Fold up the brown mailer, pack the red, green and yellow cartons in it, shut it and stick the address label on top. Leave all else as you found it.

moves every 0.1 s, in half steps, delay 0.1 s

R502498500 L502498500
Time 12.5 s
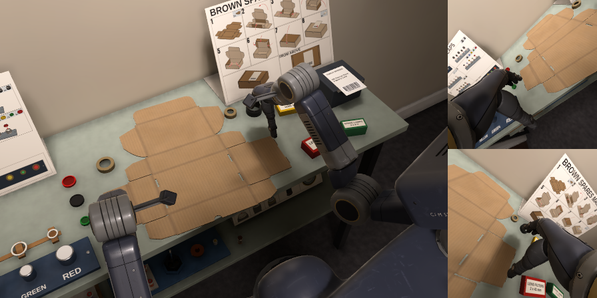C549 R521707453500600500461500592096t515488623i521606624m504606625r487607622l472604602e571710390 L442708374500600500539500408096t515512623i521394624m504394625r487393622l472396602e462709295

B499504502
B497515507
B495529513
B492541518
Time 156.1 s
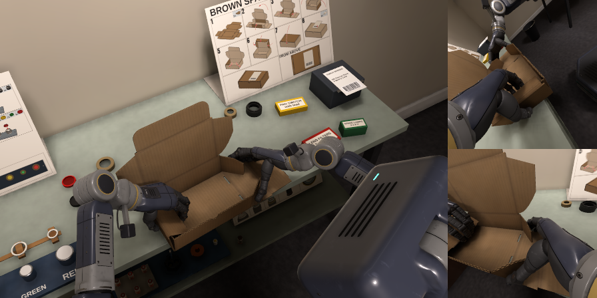C549 R506733422436568463447495584096t515477617i521617617m504617619r487617615l473612597e619718379 L461731390507600503410507458051t515485624i521421625m504418625r488423622l473421609e434706309

Lt502477496i499510499m500502499
Lt503465490i499517497m500504498
Lt502470492r500506499
R502498498 L502498498500500500500t501481495i500517497m500507499r500504499l500504500
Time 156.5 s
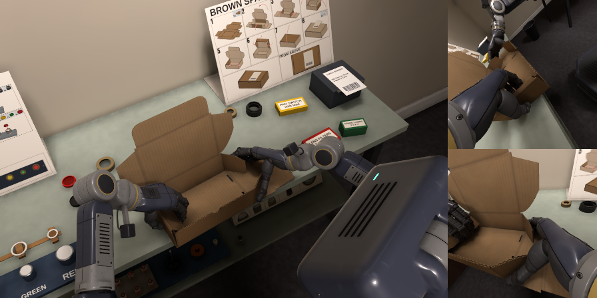C549 R507733422436568464447495585096t514477616i520619616m504617619r487618615l473612597e619718379 L460731390506600503410507457021t517464621i520432624m504424624r488424622l473421609e434706308

Lt499496500i500506499m500505500l500508500
R497498494t504499501i502497502 Lt498502502i500502500r500501500l500508500
Lt498504502i500500501m500501501l500506500
Ri502497502 Lt498502501r500500501l500504500
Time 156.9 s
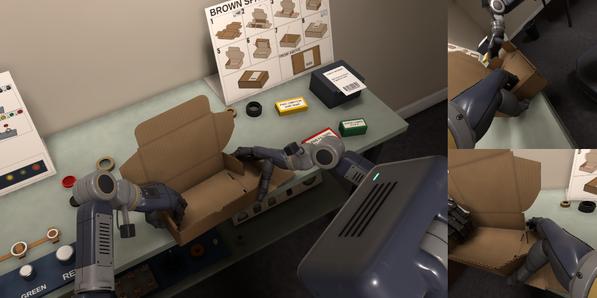C549 R507732422436568464447495585096t515476617i520618617m504617619r487618615l473612597e619718379 L460731390506600503410507457021t516467623i521435624m504429624r488427621l473429609e434706308

Ri502497501 Lt499496499i500503500m500501501
Rt500501500 Lt501482494i500509497m500504499r500502500
Rt499502500 Lt503469487i500515495m500508498r500505499
Rt499502500 Lt503468485i500515494r500505499
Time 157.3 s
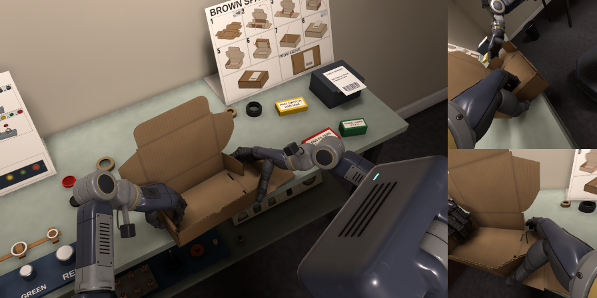C549 R507732422436568464447495585096t515476617i521618617m504617619r487618615l473612597e619718379 L460731390506600503410507457017t516467623i521437624m504431624r488428622l473432609e434706309

Ri502496502 Lt502472487i500514495m500507498r500504499l500502500
Rt504500500 Lt502477489i499515494m500505499r500503500l500503500
Rt505500500 Li499516495r500503500l500503500
Rt506500500i502495503 Lt502476489i499517494m500503500r500503500l500503500
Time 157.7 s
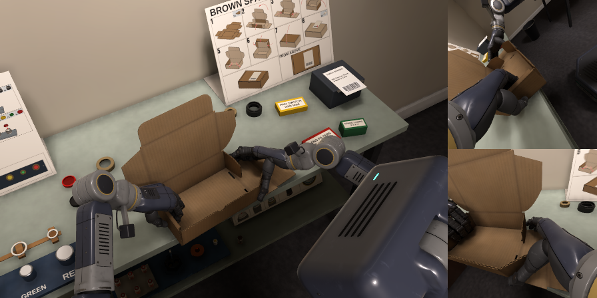C549 R507732422436568464447495585096t512477617i521618617m504617619r487618615l473612597e619718379 L460731390506600503410507457005t516459621i521440623m504440622r488434621l473434609e434706308

Li499517494r500503500l500503500
Rt505500500i502495503 Lt503474488i499518493m500502500r500503500l500503500
Rt505500500i502494503 Lt503473487m500503500l500503500
Rt505499500 L506500499t503472486i499519492m500503499r500503499
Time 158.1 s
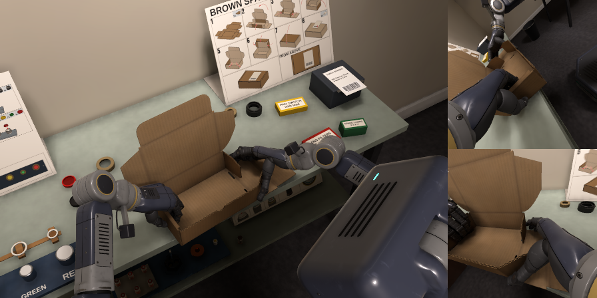C549 R507732422436568464447495585096t514477617i520618617m504617619r487618615l473612597e619718379 L460731390506600503410507457004t516460622i521441624m504441622r488437621l473438609e434706308

Rt505499500i503494502 L506502499
Rt505500500 L506504501r500502500
Rt505500500l499503498 L506504501
Lr500501500
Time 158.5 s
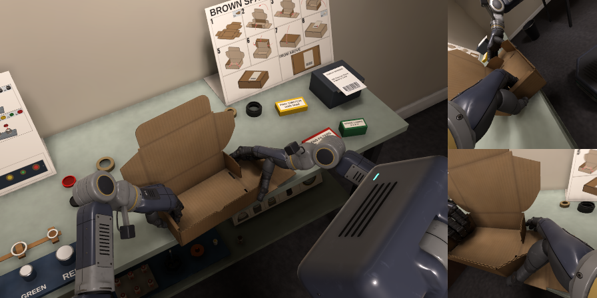C549 R507732423436568464447495585096t515477617i521617617m504617619r487618615l473612596e619718379 L460732390506600503410507457004t515460622i520441624m504442622r488440620l473439609e434707308

hold
Ri502494503 Lt503472486r500502500
Rt506500500
R497498494t506496498i502500499m500506496r500505496l499504496
R508496501t504487489i502507494m500510492r500510492l498510490 Lr500502500
R519494508t502487486i502509491m500510491
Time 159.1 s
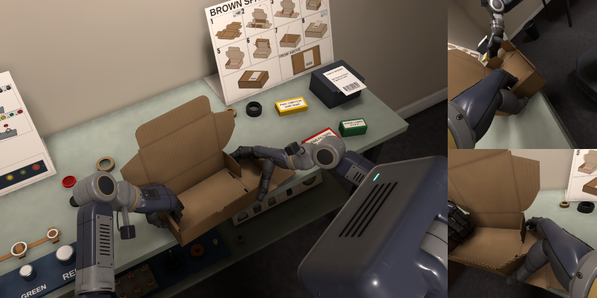C549 R507732423436568464447495585096t517475616i522618617m504618618r487619614l472616594e619718379 L460732390506600503410507457004t515460622i520441624m504442622r488442620l473439609e434707308

R526488513t498493492i501511490m500508493r500508493l498506493 Lt502472486i500521491m501505498r500502500l500502500
R528478513t496498498i499507494
R530462510t498499500i498503498 L500500496502500502500i500522491m500506498r500503499
R527446503502500500500t498500500e520472514 L500502496504500503500
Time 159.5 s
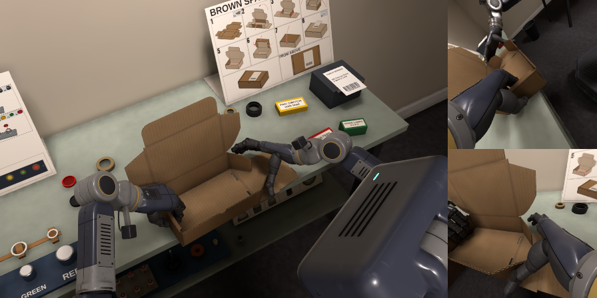C549 R513729425436568463447495584096t516464606i522630606m504630608r487630605l469625584e622716378 L461732390506600503410507457003t515459622i521440625m505441623r488442621l473441609e435707308

R516440486505500495500i499500501 L500504496506500503500
R504444471509502491500 L501502496506500503500i493518492r501505498l500502499
R488458449514504484500
R473470433522506479500 L500500496
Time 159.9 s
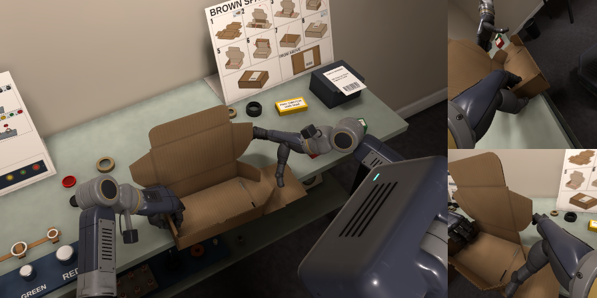C549 R516718423438571467447494585096t515464606i521630607m504630608r487631604l469625583e626711381 L461733390504600507410506458003t515460623i526443625m504441623r487441621l473440610e435709306

R466476424523504477500
R464480420525504475500
R464482420525504475500i502498502
R463482418523502475500i504495504 Lt505470485m501505497
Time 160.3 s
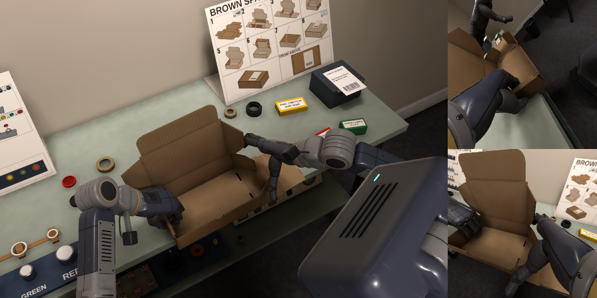C549 R511712409450585484451487586096t515464606i518634604m504630608r487631604l469625583e622704390 L460733389504600507410506458004t514461623i520442625m504442623r488443621l473443609e435709306

R463482418523502475500i504493505e394438574
R469480429523504477500i502496503
R483486458515502488500i499500500
Ri499502499 Li500520491m500506497
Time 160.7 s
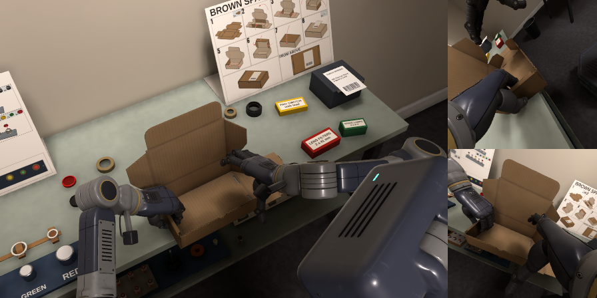C549 R504708393466594502452481585096t515464606i522628608m504630608r487631604l469625583e600692404 L461733390504600507410507458003t514460623i520441625m504441623r488443621l473443609e435709306

R502500498
hold
hold
hold
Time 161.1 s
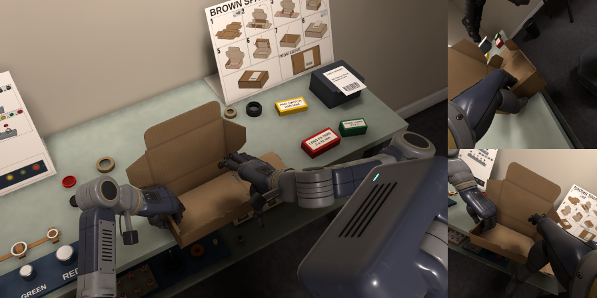C549 R503708392467594504451480585096t515464606i521630607m504630608r487631604l469625583e597691405 L461733390504600507410506458003t514459623i518441625m504441623r488443621l473443609e435709306

L502498498
L503498496
Lt506472486
hold
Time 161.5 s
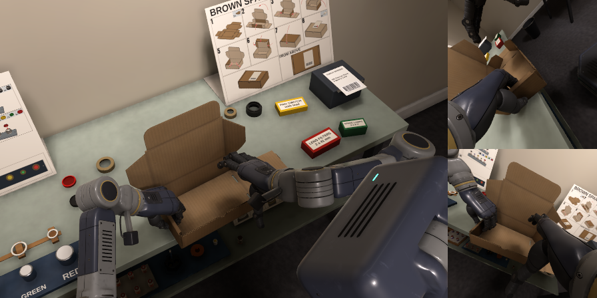C549 R503708392467594503451480585096t515464606i521630607m504630608r487631604l469625583e597691405 L461733389504600507410506458003t514459623i518441625m504441623r488443621l473443609e435709306

hold
Rt500500501i500499501
Rt500504505i500495506m500497503r500499501
Rt501511511i500487512m500491509r500494506l501497503
Rt501518514i500482514m500484513r500490510l501493509
Rt500519511i500482510m500483512r500481514l502484515
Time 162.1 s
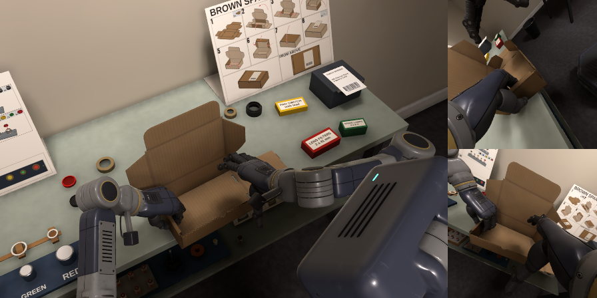C549 R503708392467594503451480585096t515471614i521622616m504625614r487627608l470623585e597691405 L461733389504600507410506458003t514459623i518441625m504441623r488443621l473443609e435709306

Rt500514506i500487506r500486510l501486513
Rm500491505
Rt500503501r500493503l500498502
Rl501496503
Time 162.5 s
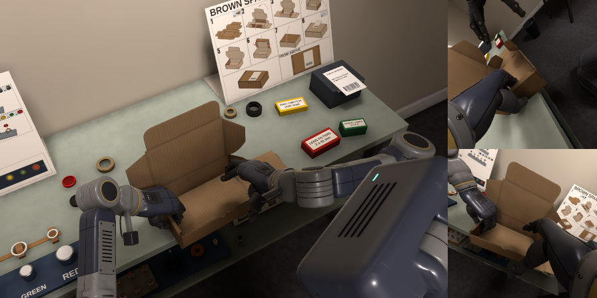C549 R503708392467594503451480585096t516488623i521603625m504609625r487612620l471608600e597691405 L461733389504600507410506458003t514459623i518441625m504441623r488443621l473443609e435709306

R486502486503502496500
R457512459511508489500
R431518436516514484500e332470507
R425518429518514482500e318466483
